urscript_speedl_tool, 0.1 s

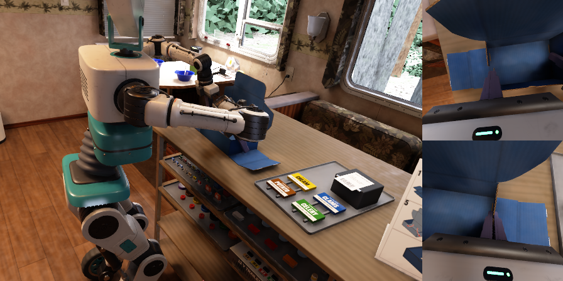R 211 608 1150, 49 82 30, 52 0 -85, 3. L 62 542 1325, 25 96 15, 53 0 -85, 0. Base. Camera 628, 5 45 89, 99 -11 0

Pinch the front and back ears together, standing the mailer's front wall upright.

speedl(in_tool([0.008, 0.004, 0.006, 0.00, 0.00, 0.00]), a=5) # right
rq_move(255) # right
speedl(in_tool([-0.002, 0.004, -0.019, 0.00, 0.00, 0.00]), a=5) # left
rq_move(255) # left
set_base([0.000, 0.000, 0.00])
